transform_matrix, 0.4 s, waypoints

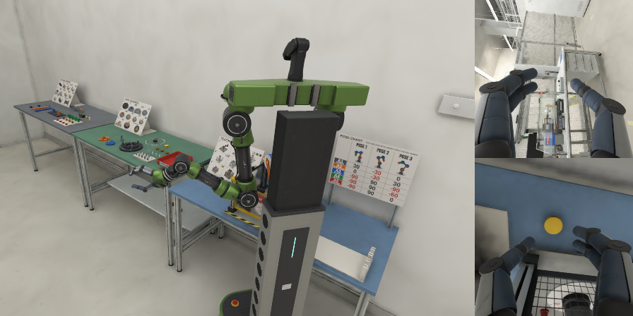R 639 -275 858, 0 0 -100, -60 -80 0, 56, tips 0 -37 145, 12 36 146, -12 36 146. L 181 660 1176, 22 97 -7, -2 -7 -100, 49, tips 0 34 146, 12 -33 146, -12 -32 146. Base. Camera -1056 562 1842, 87 -27 -41, -27 -96 6
right matrix: 0.801 -0.599 0.001 0.639 -0.599 -0.801 -0.003 -0.275 0.002 0.002 -1.000 0.858; gripper: 0.056; thumb: 0.000 -0.037 0.145; index: 0.012 0.036 0.146; middle: -0.012 0.036 0.146
left matrix: 0.975 -0.018 0.220 0.181 -0.220 -0.070 0.973 0.660 -0.002 -0.997 -0.072 1.176; gripper: 0.049; thumb: 0.000 0.034 0.146; index: 0.012 -0.033 0.146; middle: -0.012 -0.032 0.146
base: 0.000 0.000 0.000

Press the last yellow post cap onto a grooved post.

right matrix: 0.801 -0.599 0.001 0.641 -0.599 -0.801 -0.003 -0.275 0.003 0.002 -1.000 0.824; thumb: 0.000 -0.037 0.146; index: 0.012 0.037 0.147
left matrix: 0.975 -0.020 0.221 0.182 -0.222 -0.072 0.972 0.660 -0.003 -0.997 -0.075 1.176; thumb: 0.000 0.034 0.145; middle: -0.012 -0.033 0.146
